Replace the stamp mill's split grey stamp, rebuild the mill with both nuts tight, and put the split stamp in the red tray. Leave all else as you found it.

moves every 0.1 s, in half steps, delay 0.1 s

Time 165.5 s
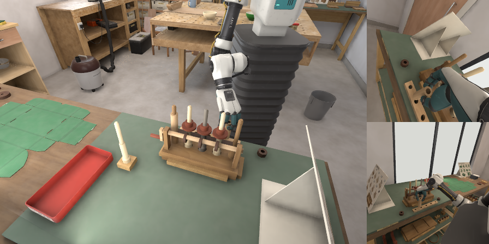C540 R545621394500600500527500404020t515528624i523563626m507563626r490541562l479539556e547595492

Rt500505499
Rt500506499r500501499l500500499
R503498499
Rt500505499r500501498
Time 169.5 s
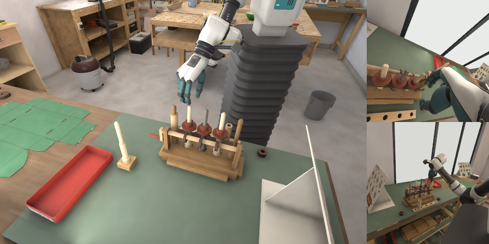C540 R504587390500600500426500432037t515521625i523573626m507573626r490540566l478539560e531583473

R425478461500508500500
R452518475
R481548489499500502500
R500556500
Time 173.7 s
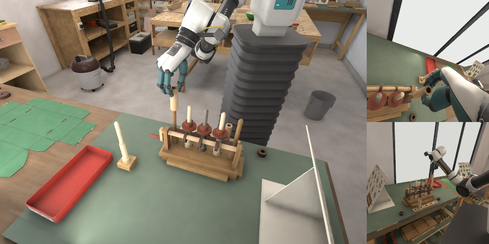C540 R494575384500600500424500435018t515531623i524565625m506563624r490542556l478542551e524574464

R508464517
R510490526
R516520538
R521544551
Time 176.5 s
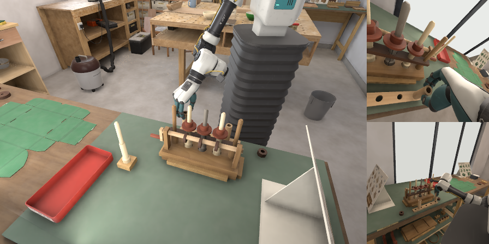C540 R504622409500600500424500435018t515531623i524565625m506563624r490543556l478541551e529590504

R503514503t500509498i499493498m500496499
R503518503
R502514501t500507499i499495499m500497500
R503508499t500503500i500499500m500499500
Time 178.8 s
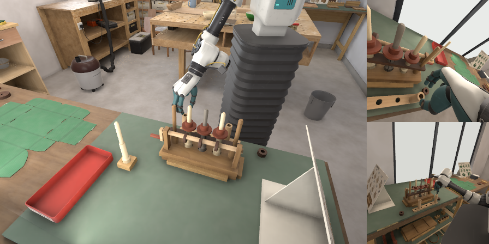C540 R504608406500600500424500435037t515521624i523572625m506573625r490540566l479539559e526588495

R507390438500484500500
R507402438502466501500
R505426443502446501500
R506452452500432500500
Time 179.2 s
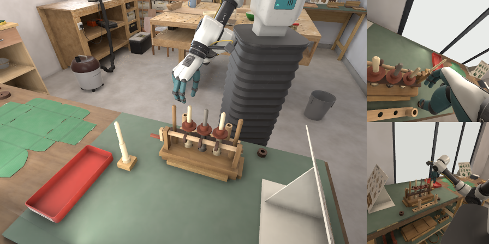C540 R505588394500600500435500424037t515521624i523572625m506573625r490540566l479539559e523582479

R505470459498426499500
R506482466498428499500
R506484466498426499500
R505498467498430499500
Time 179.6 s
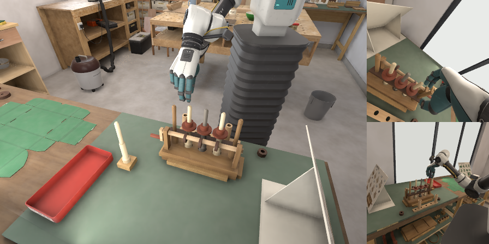C540 R505583385500600501479501402037t515521624i523572625m506573625r490540566l479539559e513573477

R505518469498438499500
R505544478498454499500
R505566489
R503572499
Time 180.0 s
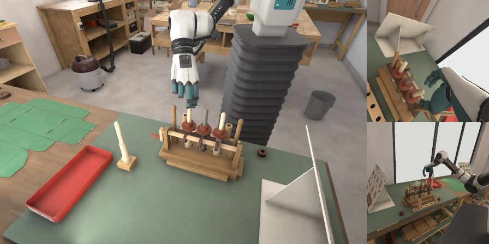C540 R506588380500600500517500402037t515521624i523572625m506573625r490540566l479539559e513572476

R503560503500500500500
R501534503
R504514502
hold
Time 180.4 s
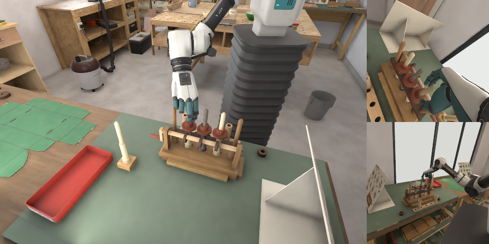C540 R506599380500600500518500402037t515521624i523572625m506573625r490540566l479539559e515575477

hold
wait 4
R501496503
hold
hold
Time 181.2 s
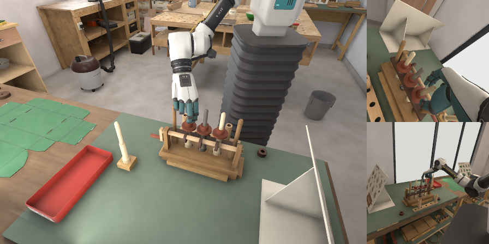C540 R506599380500600500518500402037t515521624i523572625m506573625r490540566l479539559e515575478

hold
R504512502
R502528501
R501536503
R501532503t500505500i500496500m500495500
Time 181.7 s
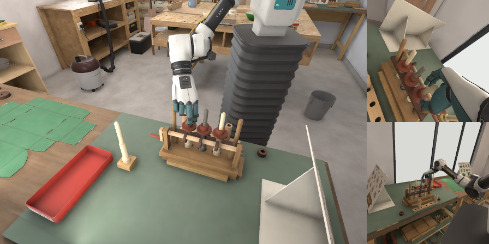C540 R506603380500600500518500402037t515521624i523572625m506573625r490540566l479539559e516576478

R504518502
R504506502i500496500m500495500
Rt500504500i500495500m500495500
Rt500504500
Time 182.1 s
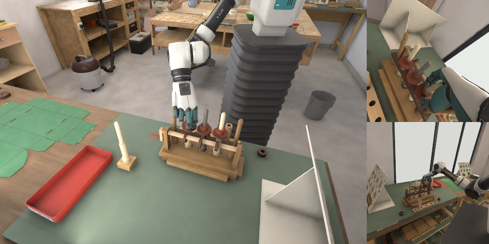C540 R506607380500600500518500402028t516526624i523568625m506568625r490540566l479539559e517577479

Rt499500500i501500500m500499500
Rt500504499i500498500m500498499
Rt500509498i499496499m500495498r500500497l500500497
Rt501512497i499494499m500494498
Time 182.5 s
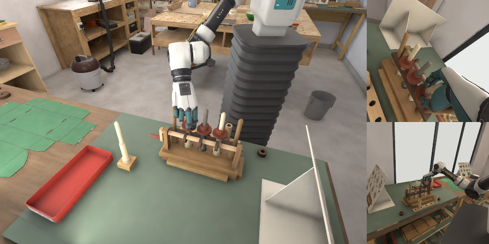C540 R506607380500600500518500402023t515528624i524566625m506566625r490540566l479539559e517577479

Rm500494498r500500497
Rt501511497i499494498m500493498r500500497l501501498
Rl501501498
Rt500511497r500500497l501501498
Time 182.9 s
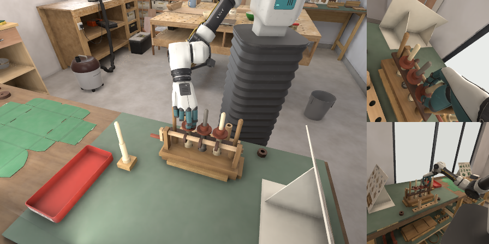C540 R506607380500600500518500402020t516529624i524564625m506565625r490540562l479540556e517577479

Rr500500497l500500498
R502486501
R502468501r500501497l500500498
R502448501
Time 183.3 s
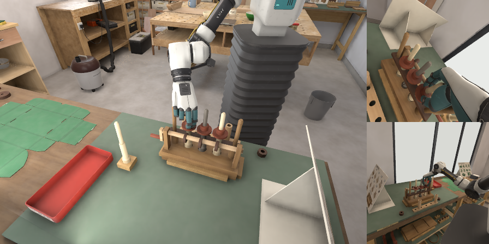C540 R506604380500600500518500402020t515529624i523564625m506564625r490540558l479540553e516576478

R501430503
R501418503r499501499l500501499
R504414502
R503418503
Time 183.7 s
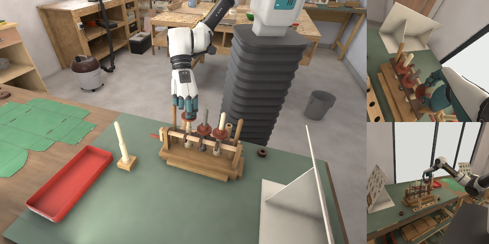C540 R506592380500600500518500402020t515529624i523564625m506564625r490541557l479541552e512572476

R502426505i500495499r500502499l500501499
R501446513500502500500
R497468523500506500500
R493498541500512500500
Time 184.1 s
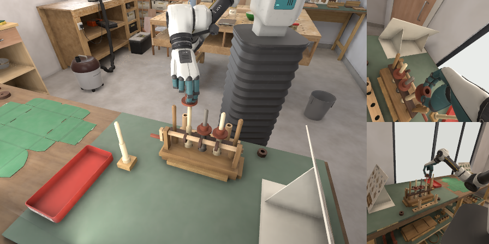C540 R506580381500600500517500401020t515529624i524564625m506564625r490543556l478542551e508567476

R489520556500516500500
R484540567501520498500
R477554568501526498500t500510498i499496499
R469564565500530500500m500494498
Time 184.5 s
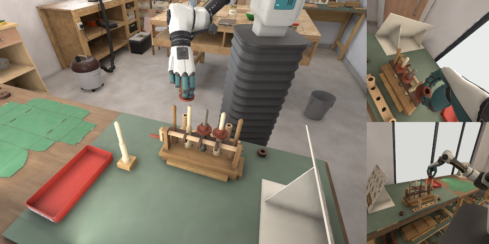C540 R501587394500600500502500400020t515529624i524564625m506564625r490543556l478542551e496560495

R460572557500532500500
R450580546500536500500t500509498i499497499m500495498
R440586533500540500500t500507498m500496498
R433588523500540500500t500506498i500498499
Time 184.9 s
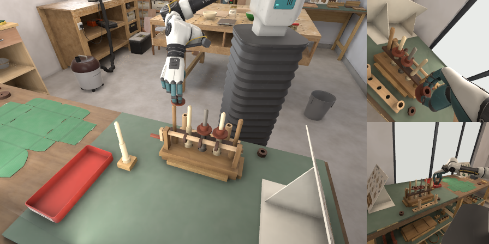C540 R493600403500600500482500402021t515529624i524564625m506564625r490543556l478542551e490552508

R431586518500540500500i500498500r500500501l500499501
R432586516500540500500t500508498
R432586516500540500500t501511497i499496499m500494498
R435586515499538502500t501512497i499495499m500493498
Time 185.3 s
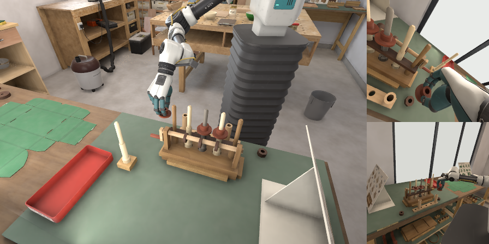C540 R479618407501600500455500411021t515529624i524565625m506565625r490543557l478541552e499566509

R444580513499534502500r500500499l501500499
R461570509501526503500i499495499
R479552504501514503500
R493536501t500509498i499496499m499494498
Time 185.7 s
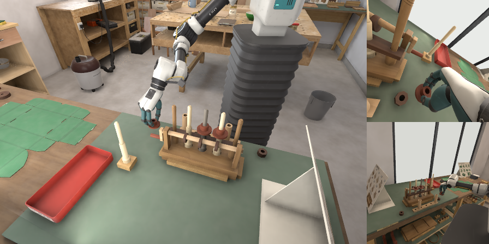C540 R468634409500600500438500422020t515529624i524564625m506565625r490543556l478541551e507575505

R500516500500502500500
Rt500508498i500497499m500495498
Rt500507498
R503498499499500502500
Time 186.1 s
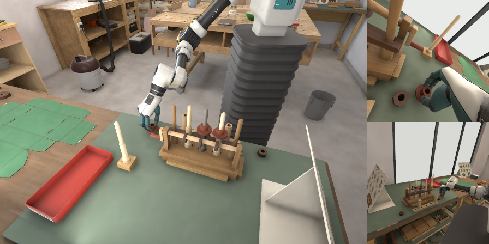C540 R468637409500600500436500423021t515529624i524564625m506564625r490543556l478541551e509577505

Ri499498499l500500501
Rt501508498i499497499r500500501
Rt501510498
R502496501t501512497i499495499m499494498r499500500
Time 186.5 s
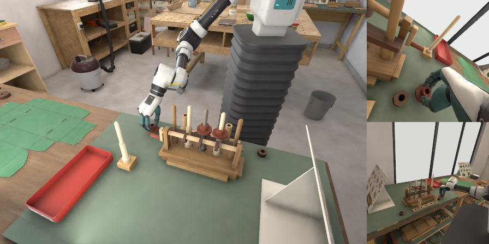C540 R468638409500600500436500423021t515529624i524564625m506564625r490543557l478541552e509577505

Rt501513497m499493498l500500499
R502502501t500512497r500500499
R501510498t500510498m500494498
R501516498t500509498i500496499
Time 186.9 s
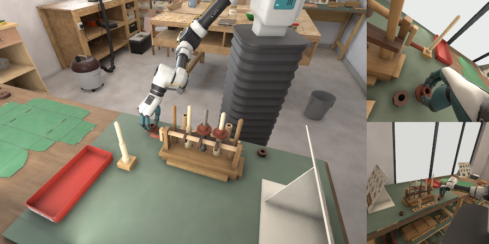C540 R468638409500600500437500423020t515529624i524564625m505564626r490543556l478541551e510577504

R501514498t500507498i500497499m500496498
R502510501t500504499i500499499m500498499
Rt500500499i500501500m500501500
Rt500498500i499503500m500503500
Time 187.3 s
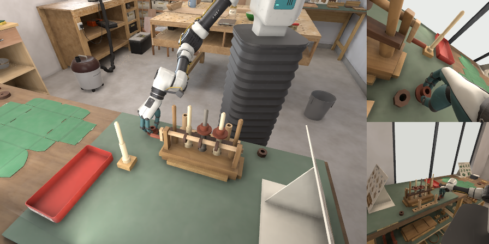C540 R468641409500600500437500423021t515529624i524565625m506565625r490543556l478541551e511579503

Rt500496500i500505500m500504500
Rt500492500i500508500m500508500r500499502l500500502
Rt500494500i500506500r500498506l500499503
Rm501504500r500499505l501498506
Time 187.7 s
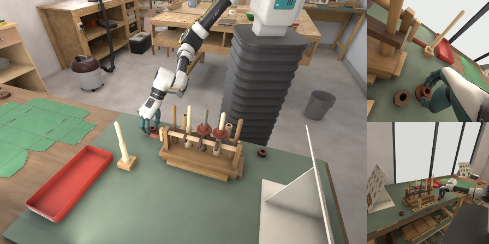C540 R468641409500600500437500423033t515523624i524571625m506571625r490542557l478541552e511579503

Rr500499503l501499503
Rr500500502
Rr500500502l500500502
Rr500500502
Rr500500502
Rr500500502l501500502
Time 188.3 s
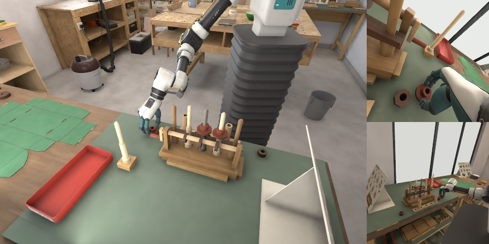C540 R468641409500600500437500423038t515521624i524573625m507573625r490541563l478539557e511579503

R503490499r500500502
R503474499
R507452499r500499501l500500501
R520430498r500499501
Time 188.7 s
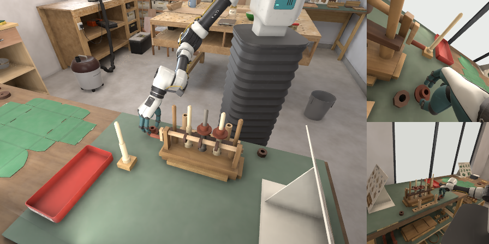C540 R468635409500600500436499423038t515521624i524573625m507573625r490541566l479539559e509577504

R538416493
R561410485
R579412480501500498500
R586414479
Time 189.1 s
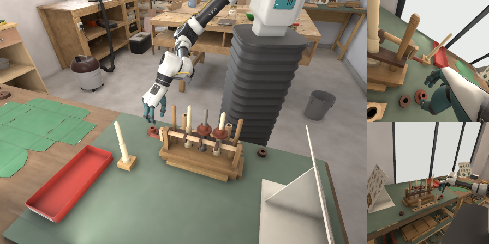C540 R478620406500600499436499423038t515521624i524573625m507573625r490540566l479539559e505573506

R588414477
R587414477
R587416477
R586416474500496500500
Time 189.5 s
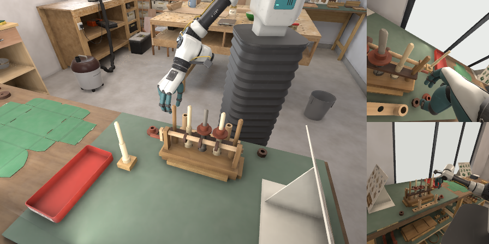C540 R495604402500600499436500423038t515521624i524573625m507573625r490540566l479539559e511578499

R586416468500486500500
R581420455502470501500
R570430443502454501500
R552448435500440500500
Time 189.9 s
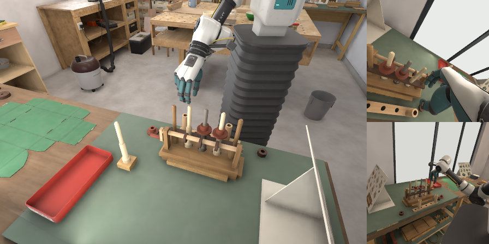C540 R511589394500600500451500413038t515521624i524573625m507573625r490540566l479539559e524584483

R537462435501432498500
R527472438500430500500
R524482441498430499500
R521504446498438499500
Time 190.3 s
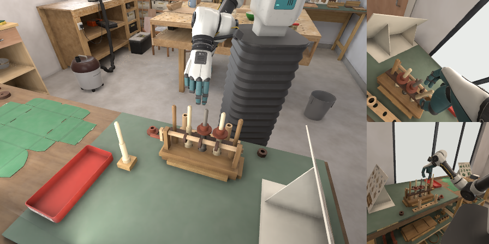C540 R517583379500600500502500400038t515521624i524573625m507573625r490540566l479539559e524578471

R516532459498454499500
R510558478498474499500
R504568495
R501560503
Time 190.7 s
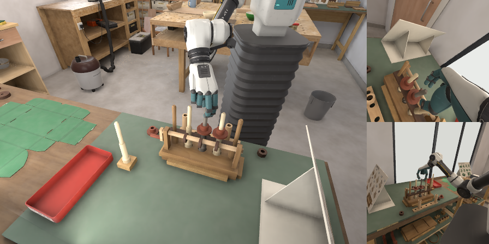C540 R519593375500600500519500402038t515521624i524573625m507573625r490540566l479539559e526578469

R501540503
R502518501
R504504502
hold
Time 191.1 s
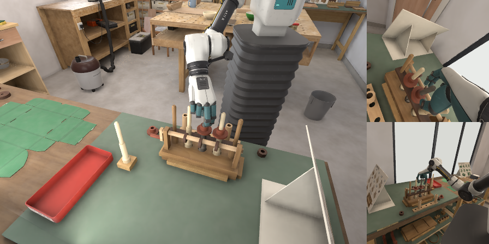C540 R519599375500600500518500402038t515521624i524573625m507573625r490540566l479539559e527580471

hold
hold
R501514503502500501500
R503528503
R504536502
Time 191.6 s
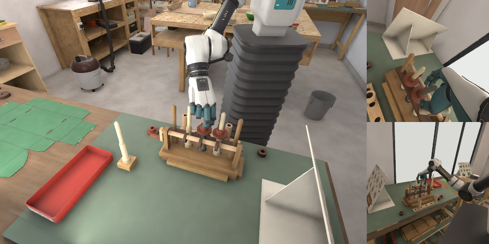C540 R519602375500600501518501402038t515521624i524573625m507573625r490540566l479539559e528581472

R504530502t500504500i500496500m500495500
R502518501
Rt500504500i500496500m500495500
Rt500503500i500496500m500495500
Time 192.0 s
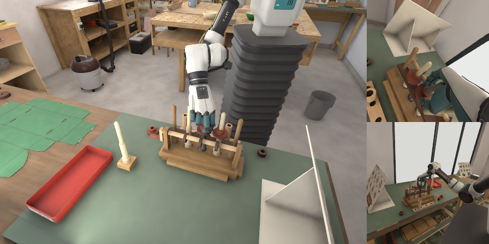C540 R519607375500600501518500402030t515524624i524569625m507568625r490540566l479539559e529582473

Rt500503500i500496500m500496500
Rt500503500i500496500
Rt500503500
Ri500499500m500498499
Rt500506498i499498499m500495498r500500498l500500498
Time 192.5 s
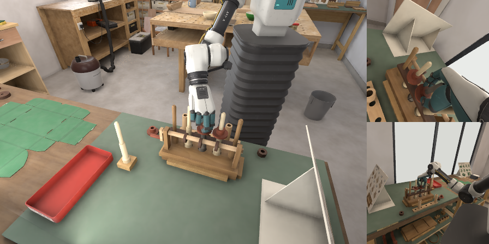C540 R519607375500600500518500402023t515527624i524565625m507565626r490540566l479539559e529582473

Rt500507498i499497499r500500497l501500497
hold
Rt500508498i500496499m499495498r500500497l501501497
Rr500500497
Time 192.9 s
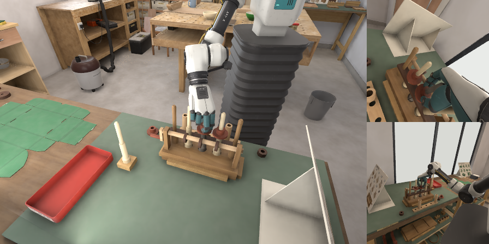C540 R519607375500600500518500402022t515528624i523565625m507564625r490540563l479540556e529582473

Rl500500498
Rt500508498r500500497l500500498
Rm500494498l500500498
R503486503t500509498r500501497l500501498
R503466503l500501498
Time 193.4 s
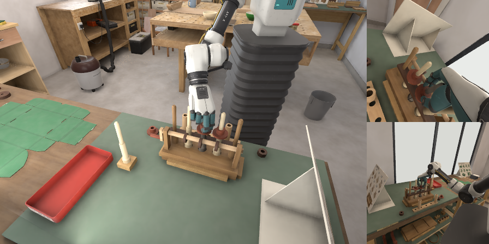C540 R519607375500600501518500402021t515528624i524564625m506564625r490540559l479540553e529582473

R502442501i499496499
R502424501t500510498r499501498
R502410501l500501499
R504408502
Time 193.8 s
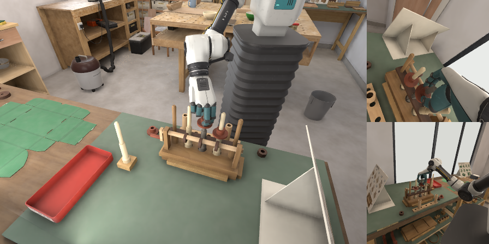C540 R519595375500600500518500402021t515528624i523564625m506564625r490541557l479541552e526578469

R501412503500502500500r500502499
R499424506500506500500t500511497
R494446513500514500500i500495499m500493498
R490470524500524500500
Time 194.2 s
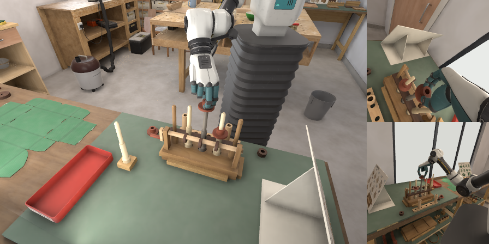C540 R519580376500600500515500401021t515529624i523564625m506564625r490543556l478542551e523574465

R483494534500538500500
R476510544500552500500
R471520553500564500500
R466524557500568500500
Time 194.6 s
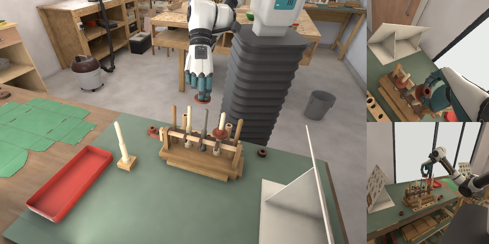C540 R513580384500600500481500402020t515529624i524564625m506564625r490543556l478542551e521578473

R458528556502566501500t500510498i499496499m500494498
R447536551502558501500
R434550541502546501500
R421562531500532500500t500509498i499497499
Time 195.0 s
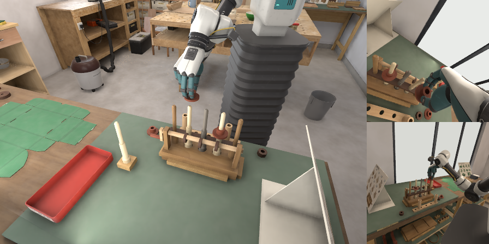C540 R505586393500600500446500416021t515528624i524564625m506564625r490543556l478542551e517580484

R412570523499520502500t500507498m500495498
R408572516t500506498i499498499
R408574510m500496499
R407574508t501508498
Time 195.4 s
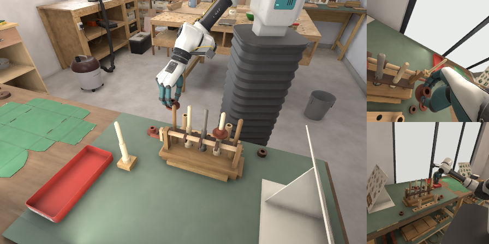C540 R487601397500600500436500423021t515528624i523564625m507564625r490543556l478542551e507574495

R407576508t501511497i500496499m499494498
R407574508500500500500t501511497
R407574508t501512497i500495499m500493497
R407574508
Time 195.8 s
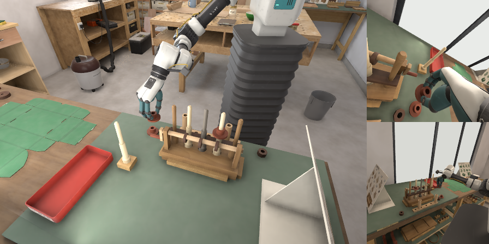C540 R467617399500600501436501423020t515529624i524564625m506564626r490543556l478542551e505572495

R416570507
R428566506
R448558504
R476548500
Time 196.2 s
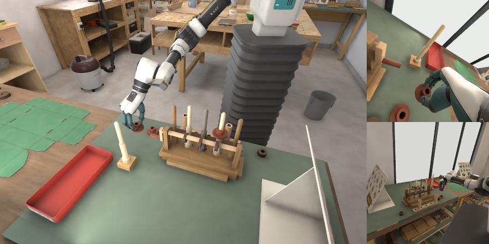C540 R451631400501600501436501423020t516529624i524563625m507564625r490543556l478542551e508572487

R494532499
hold
R504500502
hold
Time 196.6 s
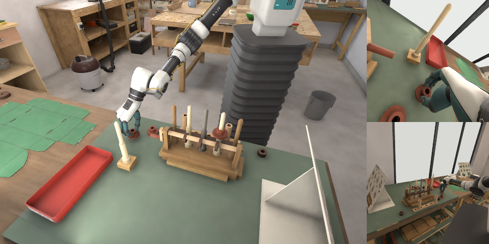C540 R448637400500600500436501423020t516529624i524563625m507564625r490543556l478542551e510573484

hold
hold
R503504499
R503512497499500502500
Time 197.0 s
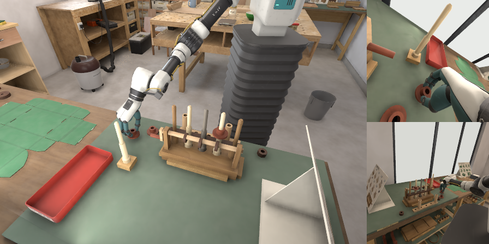C540 R448638400500600500436500423020t516529624i524563625m507564625r490543556l478542551e510573484

R503516497
R504516502t500509498i499497499m499495498
Rt500503500i500499500m500498500
R502500501t500499500i500501500m500501500
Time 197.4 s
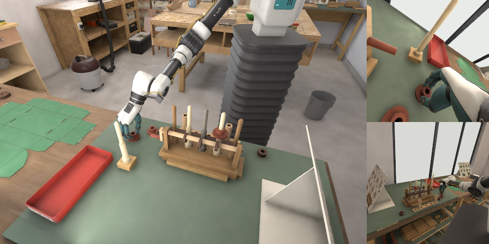C540 R448641400499600500436500423021t515528624i524564625m506564625r490543556l478542551e512574482

Rt500497500i500503500m501503500
R504496502t500495500i500505500m500505500
Rt500493500i500508500m500509499r500498504l501498503
Rt500495500m500507499r500499504l500499503
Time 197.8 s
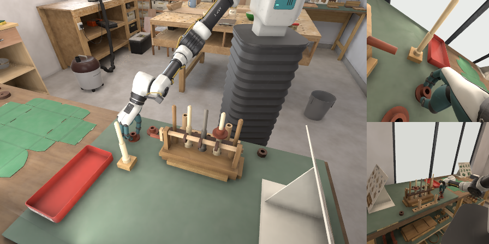C540 R449641400499600500436500423031t515523624i524569625m507569626r490543556l478542551e512574481

Rt500498500m500504500r500498507l501498505
Rr500500504l500499503
Rr500500504
Rr500500502l500500502
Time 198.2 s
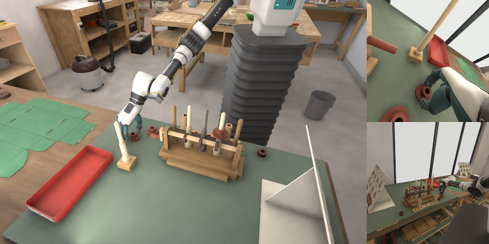C540 R449641400499600500436500423037t515521624i524573625m507573625r490541564l478540556e512574481

Rr500500502
Rr500500502
Rr500500502l500500502
R502486501r500499501
R502468501r500499501
R509446500500498500500l501499501
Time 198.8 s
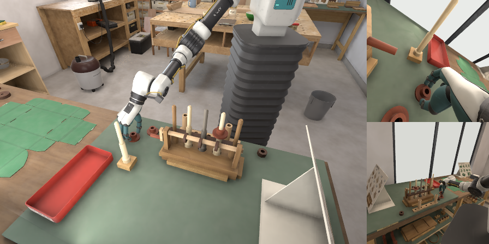C540 R448639400499600500436500423037t515521624i524573625m507573625r490540566l478540559e511574482

R524428495500492500500
R547420488500486500500
R571418478500480500500
R586424474501476498500
